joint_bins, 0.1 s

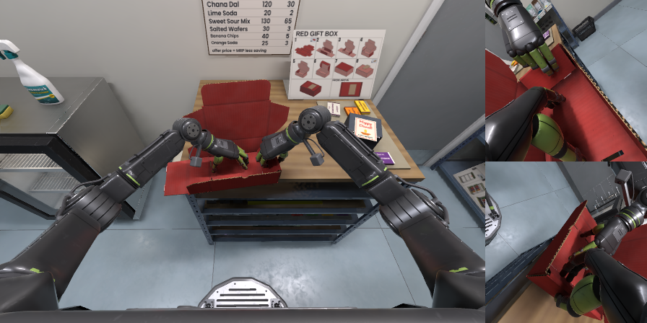R joints 47 28 -45 88 70 -79 -64, 515 -105 905, 25 -9 -96, -14 98 -12, 27, tips 16 26 124, 24 68 126, 6 67 124, -10 41 62, -22 40 56. L joints 49 22 -52 76 76 -67 -48, 518 45 865, 2 -3 -100, -14 99 -3, 96, tips 15 10 124, 21 -105 124, 3 -108 126, -13 -107 121, -28 -104 102. Torso joints 475. Base. Head 0 52. Camera 99 -1 1437, 62 0 -79, -1 -100 0

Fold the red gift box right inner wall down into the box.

128 128 128 128 129 127 128 23 128 128 128 128 128 128 128 128 128 128 128 128 128 128 127 126 128 127 128 127 128 128 229 128 128 128 128 128 128 128 128 128 128 128 128 128 128 128 128 128 128 128 128 128
